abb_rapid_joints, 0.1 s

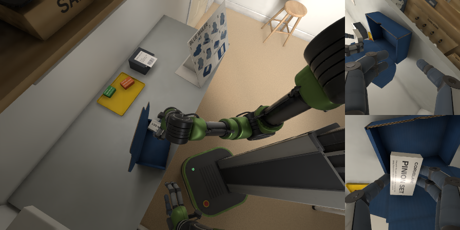R joints 10 -13 128 -43 -108 -76, 385 -357 954, 31 -12 -94, 54 84 7, 44, tips 0 -29 145, 12 35 146, -12 30 146. L joints -31 -1 108 2 -88 -72, 430 -100 929, 3 -76 -64, 36 61 -71, 52, tips 0 35 146, 12 -33 146, -12 -34 147. Torso joints 696. Base. Camera 459 -156 1617, -21 -33 -92, -94 33 9
T_ROB_R: MoveAbsJ [10.1,-13.4,127.6,-42.7,-108.3,-76.0], vmax, fine, tool0;
T_ROB_R: g_MoveTo 44.5;
T_ROB_R: Set_thumb [0.0,-29.0,144.9];
T_ROB_R: Set_index [11.5,35.0,146.1];
T_ROB_R: Set_middle [-11.5,30.1,146.5];
T_ROB_L: MoveAbsJ [-31.4,-1.1,107.7,1.8,-87.8,-72.2], vmax, fine, tool0;
T_ROB_L: g_MoveTo 51.6;
T_ROB_L: Set_thumb [0.0,35.0,145.9];
T_ROB_L: Set_index [11.5,-33.3,146.1];
T_ROB_L: Set_middle [-11.5,-33.9,146.6];
Set_torso [695.8];
Set_base [0.0,0.0,0.0];

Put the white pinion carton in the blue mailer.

T_ROB_R: MoveAbsJ [0.2,-9.5,118.3,-42.5,-110.5,-67.4], vmax, fine, tool0;
T_ROB_R: g_MoveTo 29.9;
T_ROB_R: Set_thumb [0.0,-22.2,142.8];
T_ROB_R: Set_index [11.5,29.5,145.4];
T_ROB_R: Set_middle [-11.5,22.3,144.7];
T_ROB_L: MoveAbsJ [-31.4,-1.2,107.7,1.8,-87.8,-72.2], vmax, fine, tool0;
T_ROB_L: g_MoveTo 51.5;
T_ROB_L: Set_thumb [0.0,35.7,146.0];
T_ROB_L: Set_index [11.5,-33.4,146.4];
T_ROB_L: Set_middle [-11.5,-34.6,146.3];
Set_base [-0.1,0.0,0.0];
